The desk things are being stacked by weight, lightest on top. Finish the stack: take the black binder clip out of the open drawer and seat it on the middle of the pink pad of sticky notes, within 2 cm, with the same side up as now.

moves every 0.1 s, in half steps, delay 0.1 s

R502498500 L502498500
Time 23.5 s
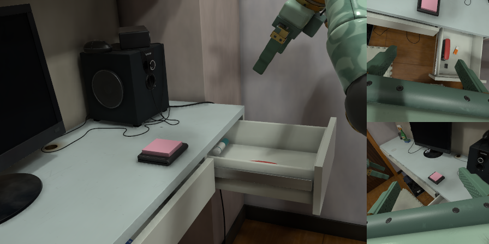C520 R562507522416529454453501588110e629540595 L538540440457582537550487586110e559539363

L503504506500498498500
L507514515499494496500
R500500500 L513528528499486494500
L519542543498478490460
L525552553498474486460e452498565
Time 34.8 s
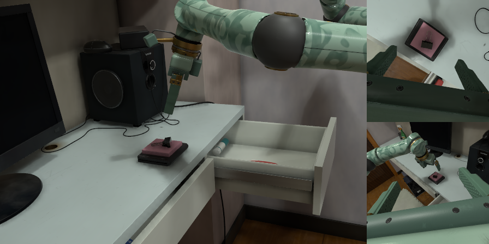C520 R562507522416529454452501588110e629540595 L487570477466594504507499600110e539526411

hold
L502498500500500500500
hold
hold
hold
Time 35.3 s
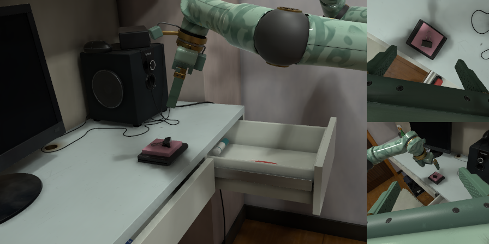C520 R562507522416530454453501588110e629540595 L488567477464593504507499600110e539524410

hold
hold
hold
hold
hold
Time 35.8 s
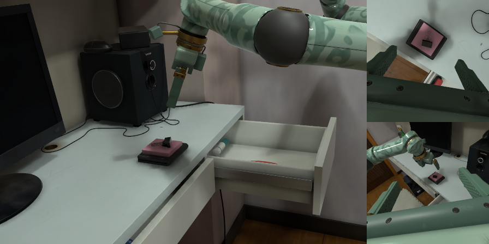C520 R562507522416530454453501588110e629540595 L488567477464593504507499600110e539524410

done
